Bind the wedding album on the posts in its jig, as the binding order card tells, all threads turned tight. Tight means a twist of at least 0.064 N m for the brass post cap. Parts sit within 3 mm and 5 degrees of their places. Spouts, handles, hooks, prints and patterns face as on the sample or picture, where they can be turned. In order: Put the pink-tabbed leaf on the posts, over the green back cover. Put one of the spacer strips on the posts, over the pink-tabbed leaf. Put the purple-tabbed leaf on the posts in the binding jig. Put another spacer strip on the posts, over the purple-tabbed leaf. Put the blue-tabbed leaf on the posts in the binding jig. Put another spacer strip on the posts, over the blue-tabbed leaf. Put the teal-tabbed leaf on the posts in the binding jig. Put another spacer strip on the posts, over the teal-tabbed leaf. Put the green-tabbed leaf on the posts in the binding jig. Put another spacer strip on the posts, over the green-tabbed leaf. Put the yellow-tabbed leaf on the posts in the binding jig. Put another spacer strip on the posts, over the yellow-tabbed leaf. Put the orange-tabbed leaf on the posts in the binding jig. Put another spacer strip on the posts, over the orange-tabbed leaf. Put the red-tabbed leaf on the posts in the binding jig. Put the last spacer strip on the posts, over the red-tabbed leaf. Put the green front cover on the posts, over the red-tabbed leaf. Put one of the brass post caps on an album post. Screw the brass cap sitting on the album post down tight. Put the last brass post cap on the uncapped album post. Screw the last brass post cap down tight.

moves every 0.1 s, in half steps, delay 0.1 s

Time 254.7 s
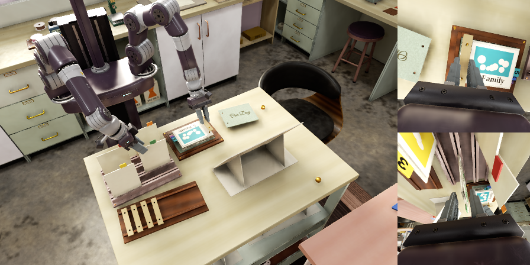C548 R433713427543589517454506588028e371621460 L491739483519590461411499454019e460622519

R497508501 L497506501
R497510501 L497508503
R497510501 L497508501
R497510501 L497508501
R498510499e502504496 L497508501e493514501
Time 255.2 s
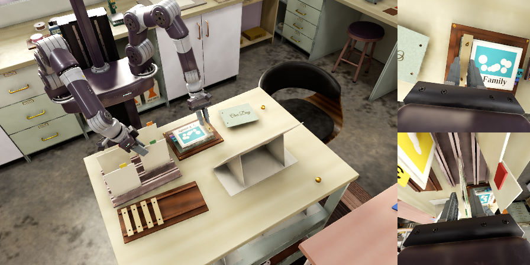C548 R433716427543589517454506588028e372623459 L491741483519590461411499454019e460624519

R497510501 L497508501e495514502
R497510501 L497508501
R497508501 L497506501
hold
hold
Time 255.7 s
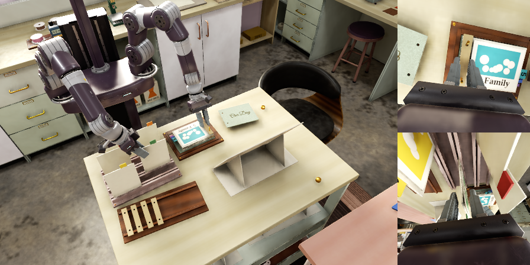C548 R433719427543589517454506588028e373624458 L491744483519590461411499454019e460627519

hold
R497498501500500500472 L497498501501500498511
hold
L495500502500500500500
hold
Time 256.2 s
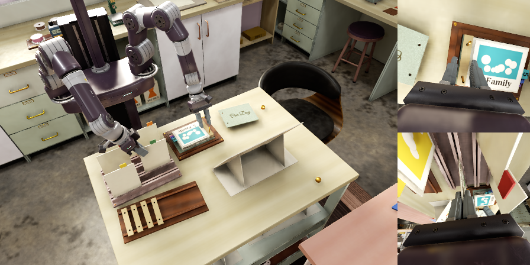C548 R433719427543589517454506588007e373624458 L492744484520590461411500454030e460627519

hold
hold
R497478503 L494482499
R498456505 L494464499
R501438513503504497500 L496442498
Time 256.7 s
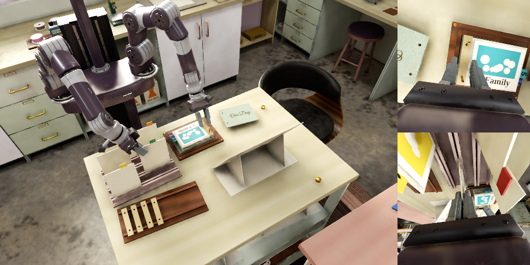C548 R433716427543589517454506588007e373624458 L491741483520590461411500454030e459626519

R509434524511508496500 L500434504
R519446537518514493500 L511448529
R525464546526520490500 L524472554
R530476551530524487500 L528490565
R532480551530524487500 L524498563
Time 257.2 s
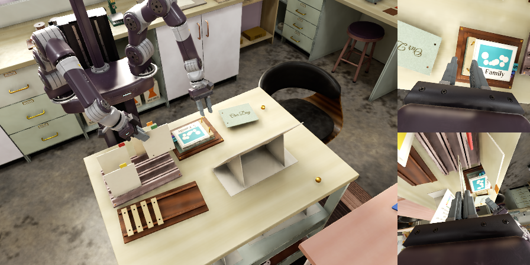C548 R438703437552582525467492594007e370617464 L495730492519590461411500455030e459615526

R528484550528522486500 L516504547
R526484549530522487500 L508510532
R527486547530522487500 L502506514
R525488546529524489500 L499502506
R521492547529524489500
